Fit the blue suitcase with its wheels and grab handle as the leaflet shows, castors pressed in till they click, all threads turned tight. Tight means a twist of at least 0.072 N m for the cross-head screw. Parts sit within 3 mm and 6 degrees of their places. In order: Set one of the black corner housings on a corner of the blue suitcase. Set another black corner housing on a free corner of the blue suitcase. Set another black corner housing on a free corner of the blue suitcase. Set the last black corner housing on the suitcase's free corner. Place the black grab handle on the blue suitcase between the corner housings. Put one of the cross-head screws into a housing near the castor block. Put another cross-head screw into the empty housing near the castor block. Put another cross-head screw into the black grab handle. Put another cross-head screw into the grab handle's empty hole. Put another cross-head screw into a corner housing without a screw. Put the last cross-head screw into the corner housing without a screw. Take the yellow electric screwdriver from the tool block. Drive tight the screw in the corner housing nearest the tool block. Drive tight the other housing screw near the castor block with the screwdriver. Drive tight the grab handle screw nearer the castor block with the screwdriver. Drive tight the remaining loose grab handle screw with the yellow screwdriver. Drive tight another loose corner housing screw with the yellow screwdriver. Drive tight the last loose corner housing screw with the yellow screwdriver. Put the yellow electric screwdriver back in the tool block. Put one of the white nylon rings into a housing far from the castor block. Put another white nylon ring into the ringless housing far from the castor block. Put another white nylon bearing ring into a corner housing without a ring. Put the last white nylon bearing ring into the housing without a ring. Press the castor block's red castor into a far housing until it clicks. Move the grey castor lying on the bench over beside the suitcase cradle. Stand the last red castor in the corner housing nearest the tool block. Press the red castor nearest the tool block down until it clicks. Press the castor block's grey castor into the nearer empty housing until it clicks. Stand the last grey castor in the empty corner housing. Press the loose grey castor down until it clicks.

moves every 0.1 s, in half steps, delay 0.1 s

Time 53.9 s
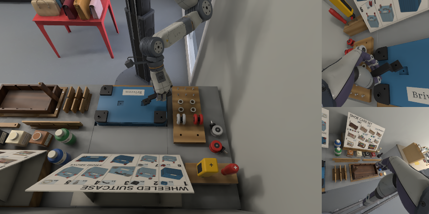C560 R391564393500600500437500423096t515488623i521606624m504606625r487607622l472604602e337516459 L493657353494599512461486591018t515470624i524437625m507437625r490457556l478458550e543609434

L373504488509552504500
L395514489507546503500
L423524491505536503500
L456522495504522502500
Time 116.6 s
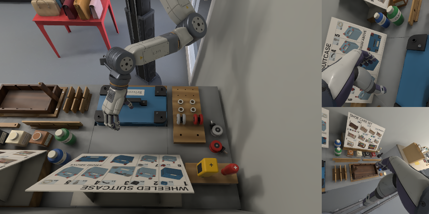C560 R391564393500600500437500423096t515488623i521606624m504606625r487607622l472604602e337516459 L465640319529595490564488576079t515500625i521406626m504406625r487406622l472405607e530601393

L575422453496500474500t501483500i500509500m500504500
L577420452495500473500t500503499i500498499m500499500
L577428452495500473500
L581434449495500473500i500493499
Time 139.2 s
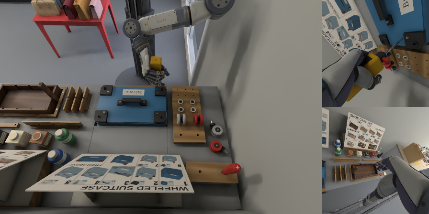C560 R391564393500600500437500423096t515488623i521606624m504606625r487607622l472604602e337516459 L504634360588540475542459581012t516468622i526422626m505461603r491470590l480465601e550580401

L435490439500522500500
L445502448500520500500
L458508463499516502500
L478512481
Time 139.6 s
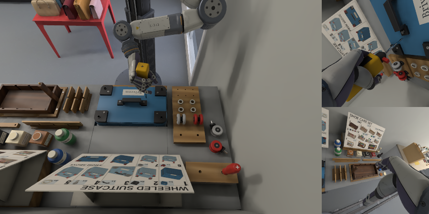C560 R391564393500600500437500423096t515488623i521606624m504606625r487607622l472604602e337516459 L492633350584540464552459575012t516468622i526422626m505461603r491470590l480465601e544587397

L494512495
L500508500
L499504502
hold
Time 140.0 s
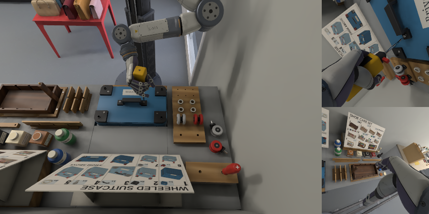C560 R391564393500600500437500423096t515488623i521606624m504606625r487607622l472604602e337516459 L490635347583540460555460573012t516468622i526422626m505461603r491470590l480465601e542590397

hold
hold
L498498499502500501500
L496498498
L496500498
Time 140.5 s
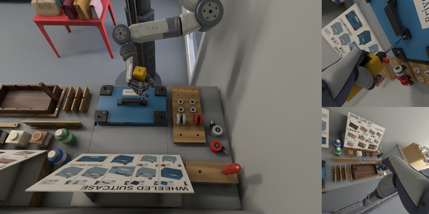C560 R391564393500600500437500423096t515488623i521606624m504606625r487607622l472604602e337516459 L489635347583540461555459573012t516468622i526422626m505461603r491470590l480465601e542590397

L498502499
L500502500
hold
hold
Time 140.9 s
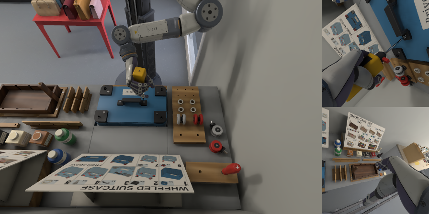C560 R391564393500600500437500423096t515488623i521606624m504606625r487607622l472604602e337516459 L489636347583540461555459573012t516468622i526422626m505461603r491470590l480465601e542590397

hold
L499502502
L499504502499500502500
L499508502
L499510502
L499512502
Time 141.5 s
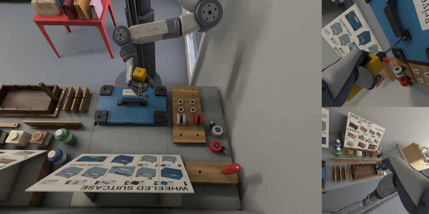C560 R391564393500600500437500423096t515488623i521606624m504606625r487607622l472604602e337516459 L489637347582541460555460573012t516468622i526422626m505461603r491470590l480465601e542591398

L499514502
hold
hold
L500514500
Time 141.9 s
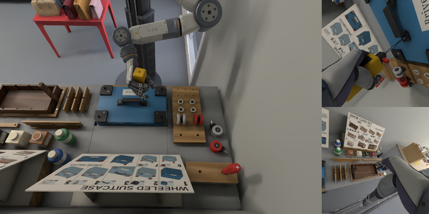C560 R391564394500600500437500423096t515488623i521606624m504606625r487607622l472604602e337516459 L489638347582541460555461574012t515468622i526422626m505461603r491470590l480465601e542591398

hold
hold
hold
hold
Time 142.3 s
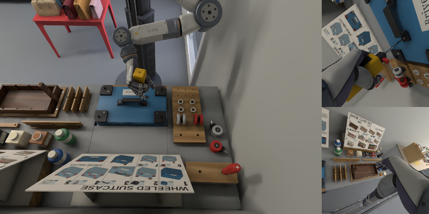C560 R391564394500600500437500423096t515488623i521606624m504606625r487607622l472604602e337516459 L489638347582541460555461573012t515469622i526423626m505461603r491470590l480465601e542591398

hold
hold
L499512502
hold
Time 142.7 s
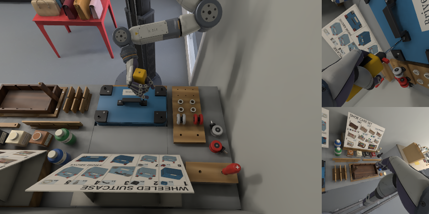C560 R391564394500600500437500423096t515488623i521606624m504606625r487607622l472604602e337516459 L489638347582541460555461573012t515469622i526423626m505461603r491470590l480465601e542591398

hold
L499512502
hold
L499512502
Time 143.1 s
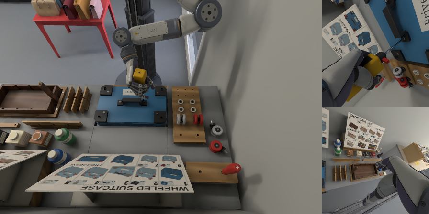C560 R391564394500600500437500423096t515488623i521606624m504606625r487607622l472604602e337516459 L489638347582541460555460573012t515469622i526423626m505461603r491470590l480465601e542592398

hold
hold
L500512500
hold
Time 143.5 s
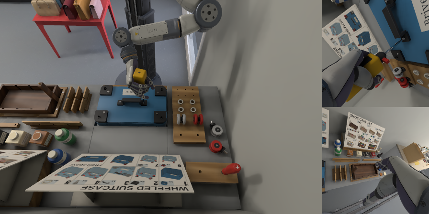C560 R391564394500600500437500423096t515488623i521606624m504606625r487607622l472604602e337516459 L489638347582541460555460573012t515469622i526423626m505461603r491470590l480465601e542592398

L499512502
L499512502
hold
hold
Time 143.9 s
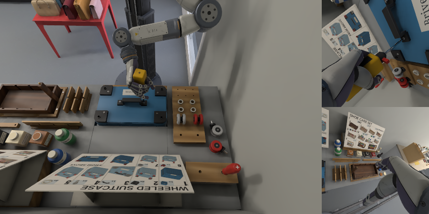C560 R391564394500600500437500423096t515488623i521606624m504606625r487607622l472604602e337516459 L489639347582541460555460573012t515469622i526423626m505461603r491470590l480465601e542592398

L499512502
hold
hold
hold
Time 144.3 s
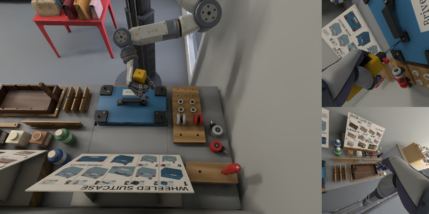C560 R391564394500600500437500423096t515488623i521606624m504606625r487607622l472604602e337516459 L489639347582541460555460573012t515469622i526423626m505461603r491470590l480465601e541592398

hold
hold
hold
hold
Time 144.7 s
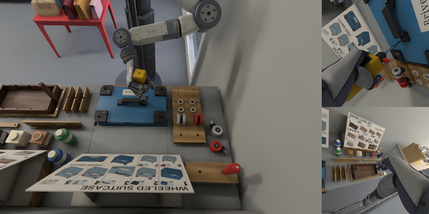C560 R391564393500600500437500423096t515488623i521606624m504606625r487607622l472604602e337516459 L489639347582541461555460574012t515469622i526423626m505461603r491470590l480465601e541592398

hold
hold
hold
L500504500
